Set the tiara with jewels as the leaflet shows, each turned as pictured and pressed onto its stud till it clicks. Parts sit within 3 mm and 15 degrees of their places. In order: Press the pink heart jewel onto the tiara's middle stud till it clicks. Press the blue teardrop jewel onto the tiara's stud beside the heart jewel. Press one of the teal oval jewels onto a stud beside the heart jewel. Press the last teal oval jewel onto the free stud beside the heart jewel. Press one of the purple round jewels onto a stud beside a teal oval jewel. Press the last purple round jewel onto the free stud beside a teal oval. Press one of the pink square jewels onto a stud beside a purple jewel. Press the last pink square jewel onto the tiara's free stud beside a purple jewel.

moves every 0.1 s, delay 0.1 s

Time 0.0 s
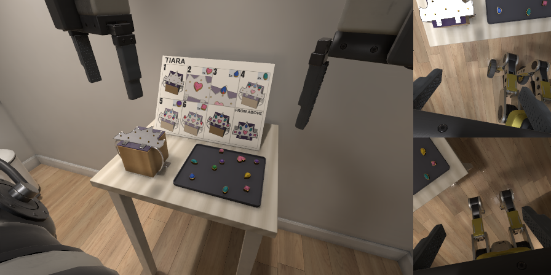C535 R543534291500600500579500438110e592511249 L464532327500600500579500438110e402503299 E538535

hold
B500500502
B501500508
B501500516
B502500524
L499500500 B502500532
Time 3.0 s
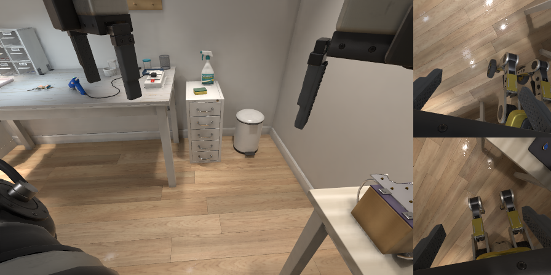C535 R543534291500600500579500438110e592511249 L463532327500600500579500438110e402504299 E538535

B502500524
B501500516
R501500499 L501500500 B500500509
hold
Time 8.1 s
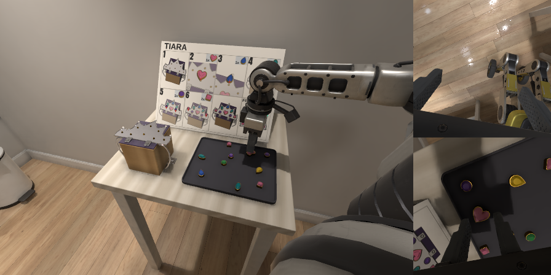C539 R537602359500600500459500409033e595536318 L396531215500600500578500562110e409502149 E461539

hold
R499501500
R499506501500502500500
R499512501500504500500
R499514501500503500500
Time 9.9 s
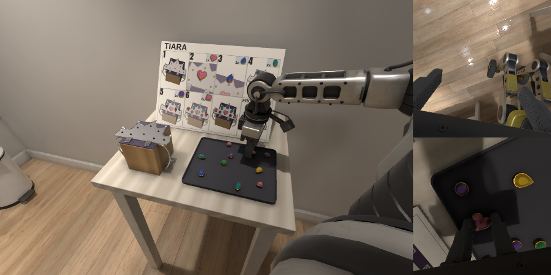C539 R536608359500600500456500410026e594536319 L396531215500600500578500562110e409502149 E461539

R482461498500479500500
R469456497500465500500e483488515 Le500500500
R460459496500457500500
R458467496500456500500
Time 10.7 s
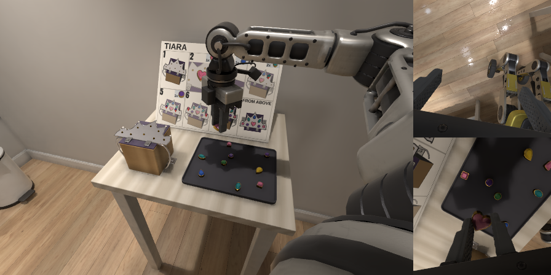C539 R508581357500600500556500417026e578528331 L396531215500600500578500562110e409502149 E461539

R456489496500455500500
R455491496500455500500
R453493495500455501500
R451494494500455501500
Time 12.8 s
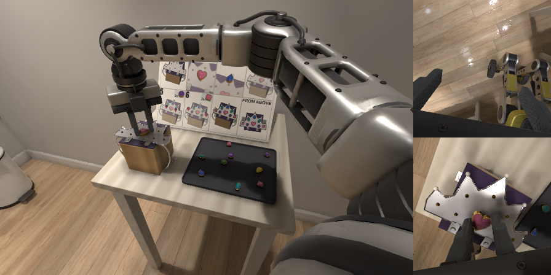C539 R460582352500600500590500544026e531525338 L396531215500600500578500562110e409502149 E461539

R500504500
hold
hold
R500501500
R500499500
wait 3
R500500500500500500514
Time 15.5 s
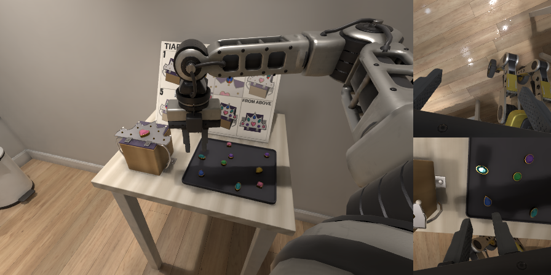C539 R496588339500600500600500501029e568528335 L396531215500600500578500562110e409502149 E461539

R503528499500506500500
R500514500500503500500
hold
R500500500
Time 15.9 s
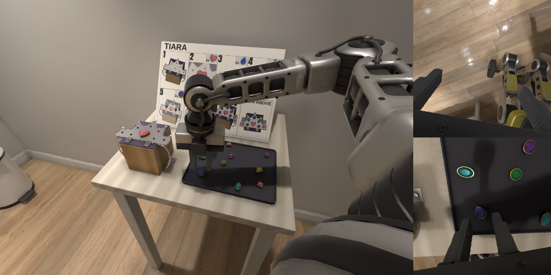C539 R499602338500600500599500490029e570533335 L396531215500600500578500562110e409502149 E461539

hold
R500501500
R499506501
R499512501500501500500
R500515501
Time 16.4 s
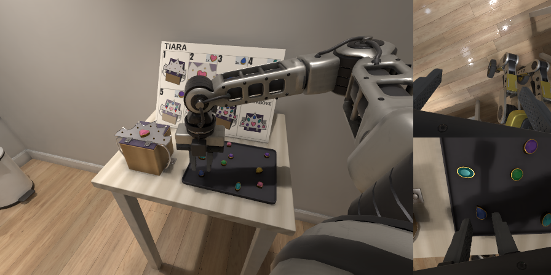C539 R498603338500600500599500490029e569533335 L396531215500600500578500562110e409502149 E461539

R500513500
R500509500
R500505500
hold
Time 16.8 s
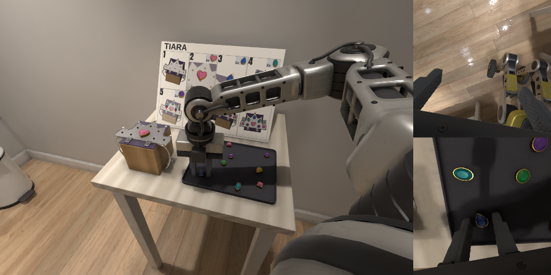C539 R498608338500600500599500489029e568535335 L396531215500600500578500562110e409502149 E461539

hold
R500500500500500500478
hold
hold
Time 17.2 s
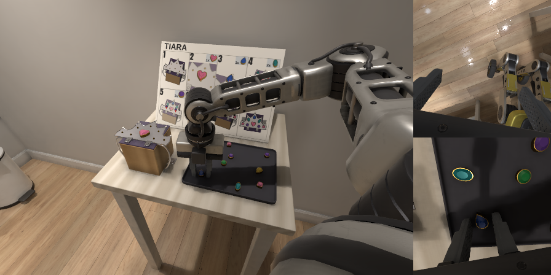C539 R498608338500600500599500489027e568535335 L396531215500600500578500562110e409502149 E461539

hold
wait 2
R499487501500501500500
R498471501500502500500
R493455505500505500500e497482500
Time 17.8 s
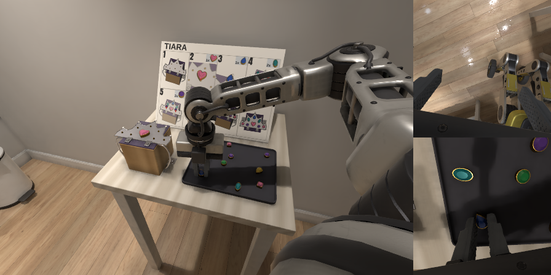C539 R498607338500600500599500488016e569535335 L396531215500600500578500562110e409502149 E461539

R486446509500509500500
R478444514500511500500
R470449518500513499500
R461460524500514499500
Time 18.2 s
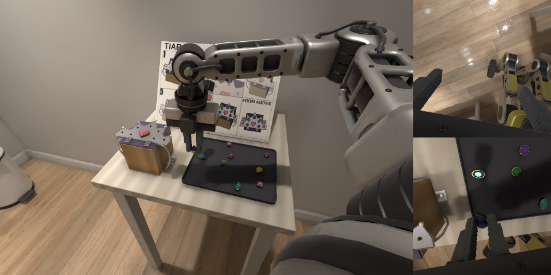C539 R493585342499600501597501477016e565527336 L396531215500600500578500562110e409502149 E461539

R454472529500514500500
R450488533500513501500e446490502
R450501532501511501500
R461511525501508500500
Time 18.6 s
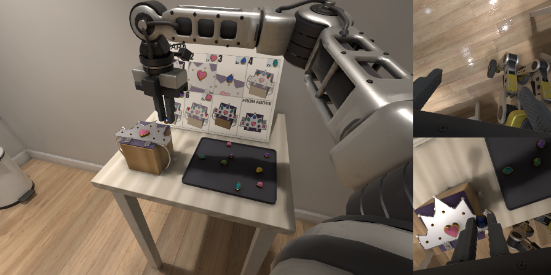C539 R474572354500600499591499458016e544521338 L396531215500600500578500562110e409502149 E461539

R476515516501505500500
R490511508
hold
R500501501
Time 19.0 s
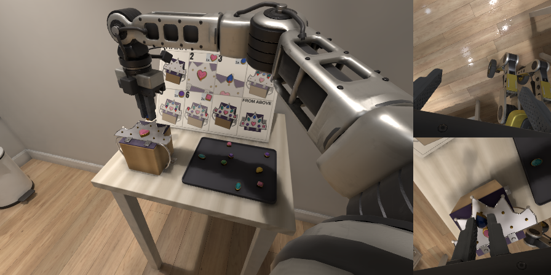C539 R462576362500600500587499450016e530523337 L396531215500600500578500562110e409502149 E461539

hold
R500502500
R500506500500501500500
R500511501500502500500
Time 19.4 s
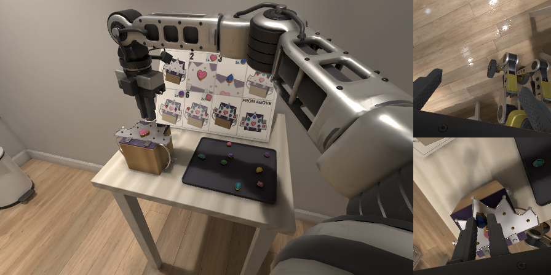C539 R462577362500600500587500450016e530523337 L396531215500600500578500562110e409502149 E461539

R500511500500502500500
R500509500
R500507500
R500506500
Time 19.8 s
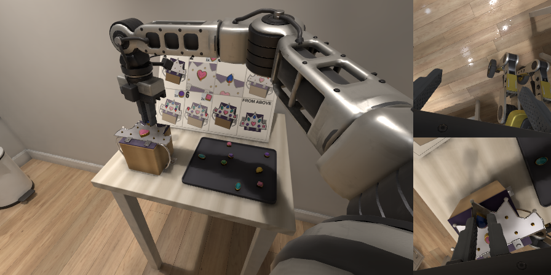C539 R462581362500600500586500448016e530525338 L396531215500600500578500562110e409502149 E461539

R500505500
R500505500
hold
R500505501
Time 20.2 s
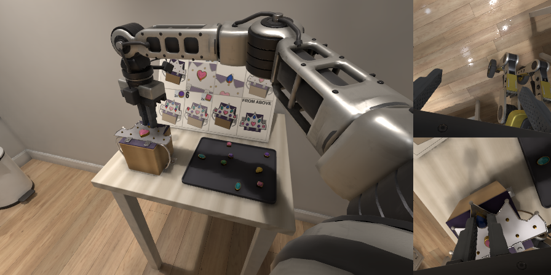C539 R462583362500600500586500448016e530525338 L396531215500600500578500562110e409502149 E461539

hold
hold
R500502501
R500500501
R500499501
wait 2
R500500501500500500515
R500501501500500500506
hold
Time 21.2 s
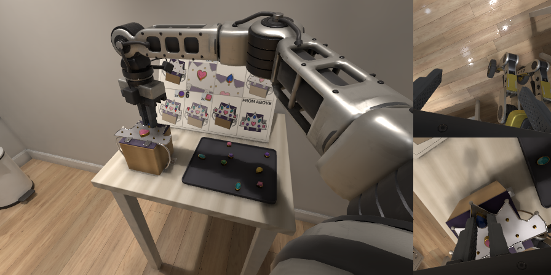C539 R462582362500600500586500448025e530525338 L396531215500600500578500562110e409502149 E461539

hold
hold
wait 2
R500491500
R502482499500501500500
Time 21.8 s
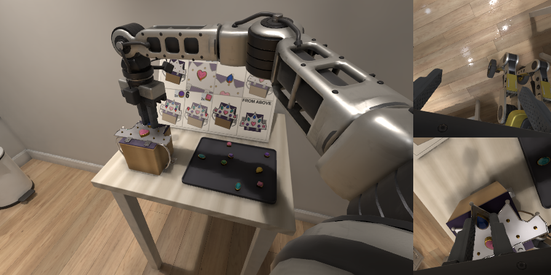C539 R462583362500600500586500448022e530525338 L396531215500600500578500562110e409502149 E461539

R512477497500509500500
R525478495500518500505
R539482494500531500500
R548490492500541500500
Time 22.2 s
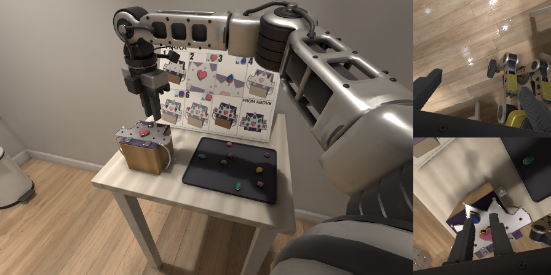C539 R468574361500600500578500437024e536522338 L396531215500600500578500562110e409502149 E461539

R548503491500545500500e551498497
R543515492500546500500
R536528493499547500500
R529537495499547500500
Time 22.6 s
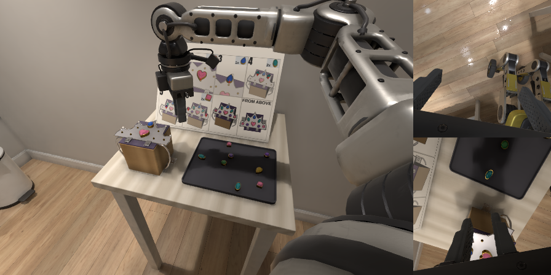C539 R487574357500600501525501403027e557521337 L396531215500600500578500562110e409502149 E461539

R522545496499547500500
R516549497500545500500
R510543498500534499500
R506531499500522500500e502508500
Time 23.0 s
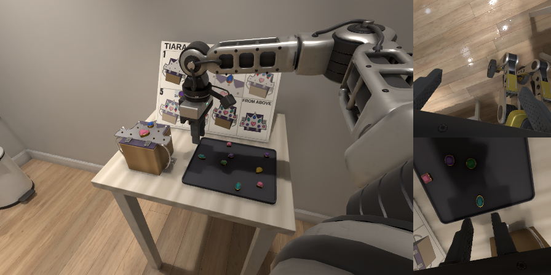C539 R497593355499600500458500409027e566528336 L396531215500600500578500562110e409502149 E461539

R502516499500511500500e501503500
R501505500e500499500
hold
hold
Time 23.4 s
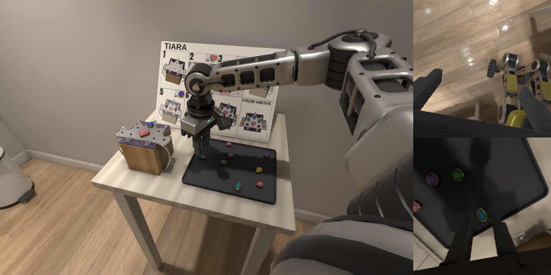C539 R499602355500600500440500420027e567530336 L396531215500600500578500562110e409502149 E461539

R499506501500501500500
R499512501500502500500
R499514501
R500512500
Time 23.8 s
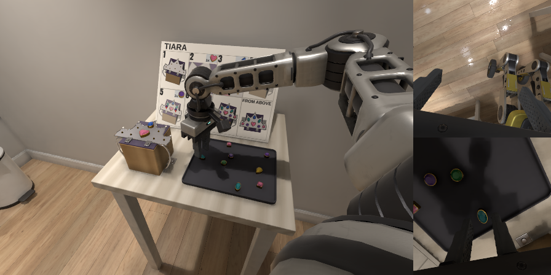C539 R499604355500600500439500421027e566531336 L396531215500600500578500562110e409502149 E461539

R500509500
R500506500
hold
hold
